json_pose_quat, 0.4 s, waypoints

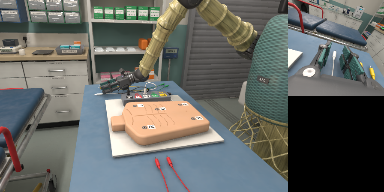R 881 -416 45, 95 -7 -29, -8 -100 0, 36. Base. Camera 1009 590 435, -32 -86 -40, -94 33 3
{"arm": {"position": [0.881, -0.416, 0.045], "rotation": [0.022, 0.804, -0.033, 0.593], "gripper": 0.036}, "base": [0.000, 0.000, 0.000]}

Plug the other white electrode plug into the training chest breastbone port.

{"arm": {"position": [0.900, -0.421, 0.026], "gripper": 0.026}}
